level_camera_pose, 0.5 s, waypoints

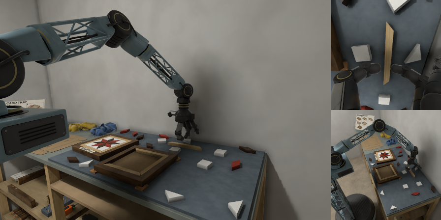R 93 354 1029, -2 100 -4, 55 4 84, 23, tips 0 -24 158, 30 124 157, 0 22 160, -30 125 157. Base. Camera 420, -1 17 98, 100 4 0
R523589507498600496555504584023t500500500i500500500m500500500r500500500 B500500500

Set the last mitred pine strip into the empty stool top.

R524590508499600498555502584023
